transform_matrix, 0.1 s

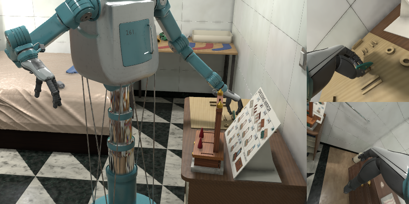R 189 -540 395, -1 1 -100, 100 -1 -1, 96, tips 15 -12 123, 21 106 124, 4 106 125. L 380 517 48, 9 6 -99, -82 -57 -11, 17, tips 15 -31 124, 24 -61 126, 6 -64 125. Base. Camera 1154 -1170 832, -58 72 -38, 78 63 1
right matrix: 0.009 1.000 -0.006 0.189 1.000 -0.009 0.006 -0.540 0.006 -0.006 -1.000 0.395; gripper: 0.096; thumb: 0.015 -0.012 0.123; index: 0.021 0.106 0.124; middle: 0.004 0.106 0.125
left matrix: 0.570 -0.816 0.093 0.380 -0.822 -0.567 0.059 0.517 0.005 -0.111 -0.994 0.048; gripper: 0.017; thumb: 0.015 -0.031 0.124; index: 0.024 -0.061 0.126; middle: 0.006 -0.064 0.125
base: 0.000 0.000 0.000

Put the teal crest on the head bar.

right matrix: 0.009 1.000 -0.005 0.189 1.000 -0.009 0.006 -0.540 0.006 -0.005 -1.000 0.395
left matrix: 0.571 -0.816 0.094 0.380 -0.821 -0.568 0.060 0.517 0.005 -0.111 -0.994 0.046; gripper: 0.009; thumb: 0.015 -0.035 0.124; index: 0.024 -0.055 0.126; middle: 0.006 -0.060 0.125
